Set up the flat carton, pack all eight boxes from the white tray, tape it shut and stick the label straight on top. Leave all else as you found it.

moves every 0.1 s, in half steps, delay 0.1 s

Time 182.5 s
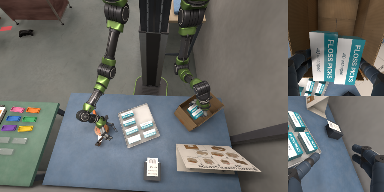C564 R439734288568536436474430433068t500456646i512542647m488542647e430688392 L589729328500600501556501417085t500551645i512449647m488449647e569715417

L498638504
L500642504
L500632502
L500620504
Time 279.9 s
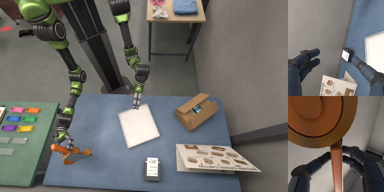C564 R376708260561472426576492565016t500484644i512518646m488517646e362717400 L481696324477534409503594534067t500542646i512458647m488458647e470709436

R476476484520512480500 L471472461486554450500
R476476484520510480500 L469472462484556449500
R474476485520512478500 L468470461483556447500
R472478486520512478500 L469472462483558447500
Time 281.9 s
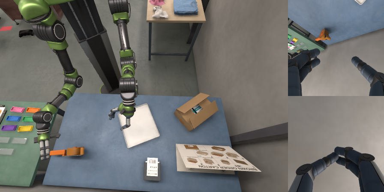C564 R358696251543490411549419533001t500491643i512509645m488510644e357714388 L458678296445573459569512428067t500542646i512458647m488458647e467683403

Rt500497501i500502501m500503501
Rt500505498i500496499m500497499
Rt500496503i500503502m500502502
R499498504t500497501i500502501m500502501
R493508507504502496500t500492502i500507501m500507501
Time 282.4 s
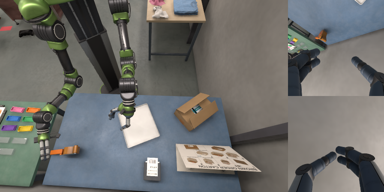C564 R358696251543490411549419533001t500491644i512509646m488510645e357714388 L458679296445573460569512428067t500542646i512458647m488458647e467683403

R487522512508502491500t500485501i500514501m500514501
R473546521516506482500t500481501i500518501m500518501
R461568529525508474500i500515501
R447590539533510465500t500491500i500509500
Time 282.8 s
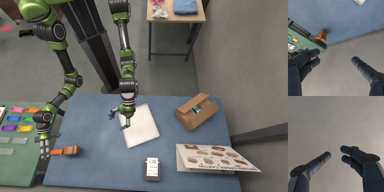C564 R354701253541493409544414527032t500475645i512524647m488524647e357714390 L458678296445573460569512428067t500542646i512458647m488458647e467683403

R442604545539512459500
R438614552541514456500
R438616555541516456500
R440616556541518456500
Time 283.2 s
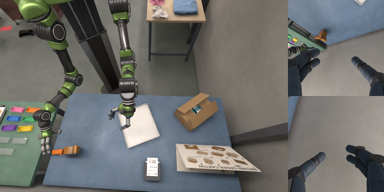C564 R344720260534505406523403503043t500469645i512529647m488530647e355715395 L458678296445573460569512428067t500542646i512458647m488458647e467683403

R443618559541518456500
R445618558541518454500
R450616560540518455500
R456608555537518458500
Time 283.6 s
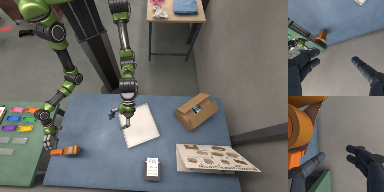C564 R334741270527521406495403477044t500469645i512530647m488530647e353716397 L458678296445573460569512428067t500542646i512458647m488458647e467683403

R464594546532516464500
R475572534525512472500
R483550522517510481500
R491526513
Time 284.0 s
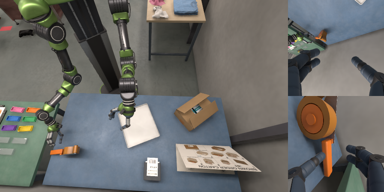C564 R327758277524532409473412462044t500469645i512530647m488530647e351715396 L458678296445573460569512428067t500542646i512458647m488458647e467683403

R498512509505502497500
hold
hold
R501496501500500500500
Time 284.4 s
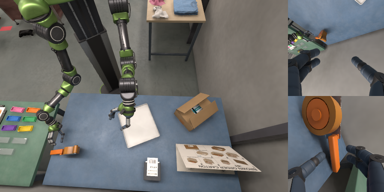C564 R327760278524535409470414459044t500469645i512530647m488530647e351715396 L458678296445573460569512428067t500542646i512458647m488458647e467683403

hold
R503500497
R507502493
R512508484499502501500
R517510478497504500500
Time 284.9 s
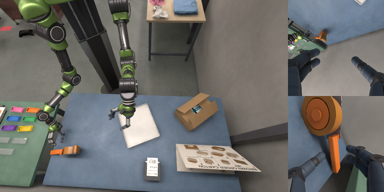C564 R327761277524535409469414459044t500469645i512530647m488530647e351715395 L458678296445573460569512428067t500542646i512458647m488458647e467683403

R521514470
R521516468497504500500
R518514465499504501500
R515514468
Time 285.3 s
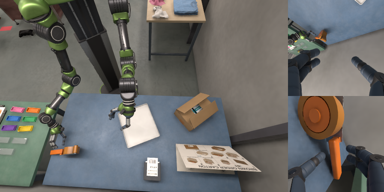C564 R331764271521534408469413461044t500469645i512530647m488530647e351714392 L458678296445573460569512428067t500542646i512458647m488458647e467683403

R511510470
R510510474
R507508477
R506506478
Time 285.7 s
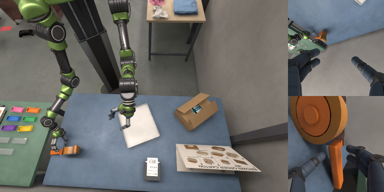C564 R332766266520534408469413461044t500469645i512530647m488530647e350713387 L458678296445573460569512428067t500542646i512458647m488458647e467683403

R503506484
R504502490
R501500496
hold
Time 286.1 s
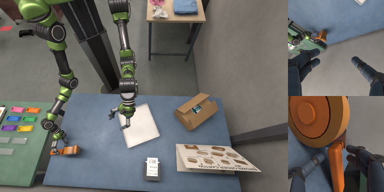C564 R333767263520534408469413461044t500469645i512530647m488530647e349712384 L458679296445573460569512428067t500542646i512458647m488458647e467683403

hold
hold
Rt500508500i500491500m500491500
Rt500512500i500487500m500488500
Rt500512500i500487500m500488500
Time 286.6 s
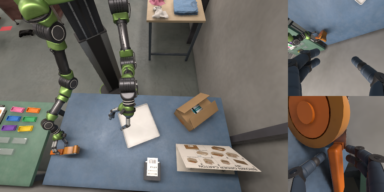C564 R333768262520534408469413461031t500475646i512523647m488523647e349711384 L458678296445573460569512428067t500542646i512458647m488458647e467683403

Rt500512500i500487500m500487500
Rt500501499i500498499m500498499
Rt500509495i500492496m500493496
Rt500517491i500486493m500487493
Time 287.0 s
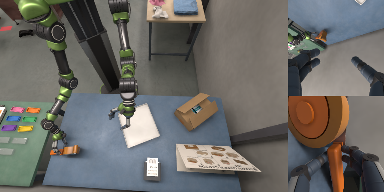C564 R333767262520534408469413461021t500480645i512519647m488519647e349711384 L458678296445573460569512428067t500542646i512458647m488458647e467683403

Rt500521490i500483492m500484493
Ri500483493
Rt500520491i500483493m500484494
hold
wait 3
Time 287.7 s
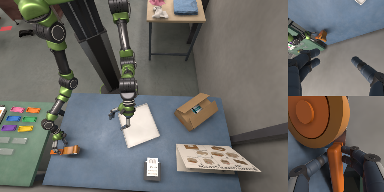C564 R333767262520533408469413462019t500481644i512518646m488518646e349711384 L458678296445573460569512428067t500542646i512458647m488458647e467683403

R502496504
R502492504
R502484504
R500476503
R500462503
R499448501
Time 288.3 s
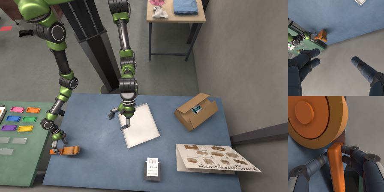C564 R333765263520534408469413461018t500482644i512517646m488518646e350712385 L458679296445573460569512428067t500542646i512458647m488458647e467683403

R499434501t500519492i500485494m500482493
R499420501
R500414503
R500416503
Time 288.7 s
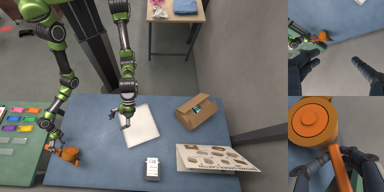C564 R333755263520534408469413461017t500482643i512514645m488518646e350713387 L458679296445573460569512428067t500542646i512458647m488458647e467683403

R501430501
R503446503
R501466501
R500480503
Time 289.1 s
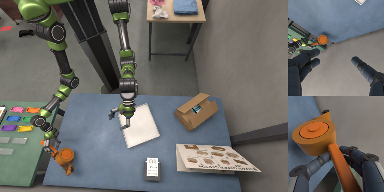C564 R333744263520535408469413461017t500482644i512515646m488518646e350713387 L458678296445573460569512428067t500542646i512458647m488458647e467683403

R500490503
hold
R502496504497500497500
hold
